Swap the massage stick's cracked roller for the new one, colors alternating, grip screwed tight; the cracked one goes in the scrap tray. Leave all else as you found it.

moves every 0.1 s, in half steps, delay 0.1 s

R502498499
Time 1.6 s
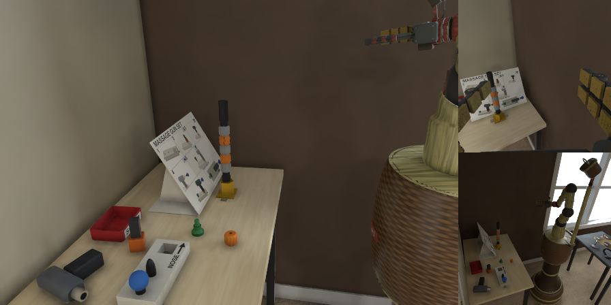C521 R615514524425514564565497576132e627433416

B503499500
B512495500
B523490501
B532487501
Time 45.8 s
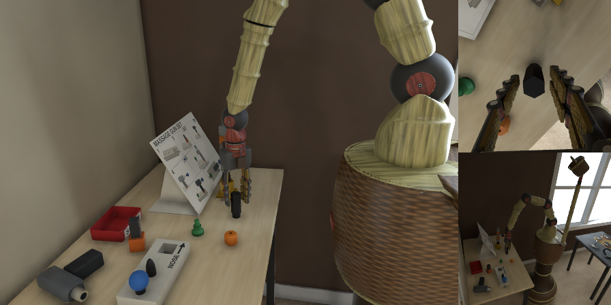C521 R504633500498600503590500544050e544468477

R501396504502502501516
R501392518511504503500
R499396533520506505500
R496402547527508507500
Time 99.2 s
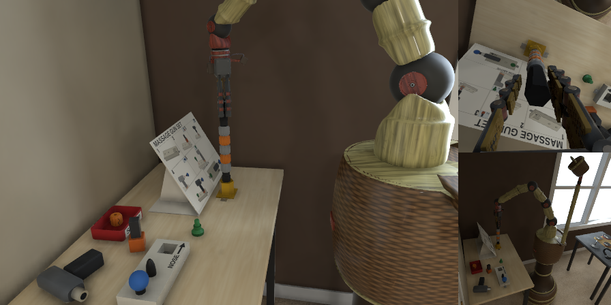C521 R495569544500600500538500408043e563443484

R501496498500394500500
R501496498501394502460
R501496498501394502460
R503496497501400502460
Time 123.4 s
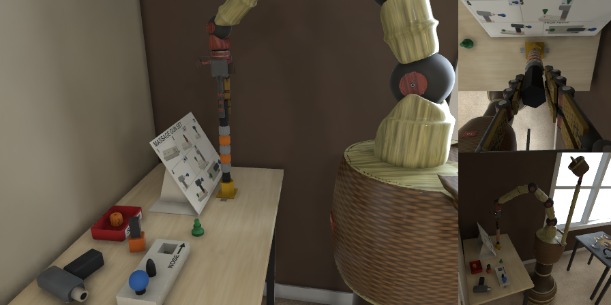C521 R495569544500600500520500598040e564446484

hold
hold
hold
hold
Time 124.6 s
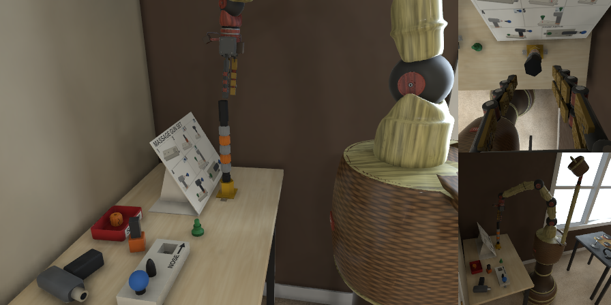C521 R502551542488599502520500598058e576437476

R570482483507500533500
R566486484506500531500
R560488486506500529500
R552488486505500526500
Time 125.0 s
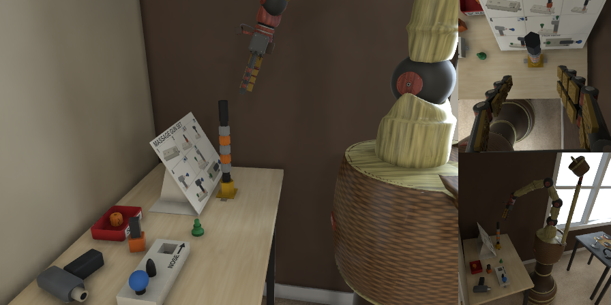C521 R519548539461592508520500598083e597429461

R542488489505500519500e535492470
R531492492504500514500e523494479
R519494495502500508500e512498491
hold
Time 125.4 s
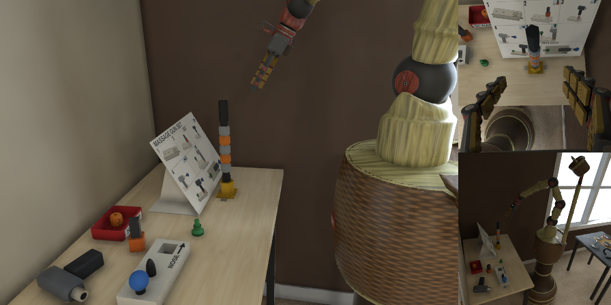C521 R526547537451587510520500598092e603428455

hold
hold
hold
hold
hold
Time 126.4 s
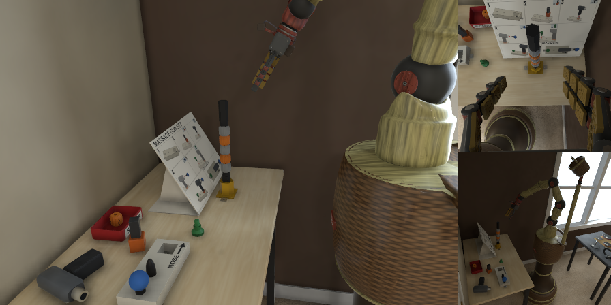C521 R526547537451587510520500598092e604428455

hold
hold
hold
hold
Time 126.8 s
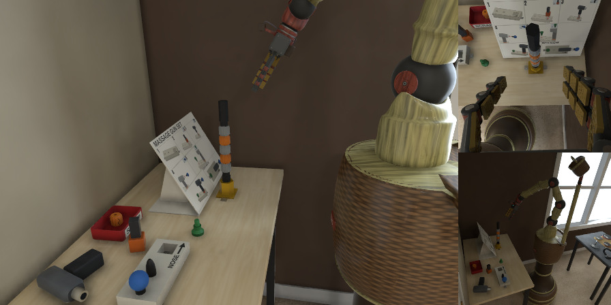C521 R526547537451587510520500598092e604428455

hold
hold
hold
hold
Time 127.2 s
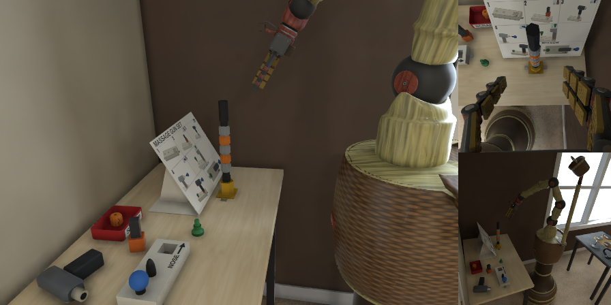C521 R526547537451587510520500598092e604428455

done
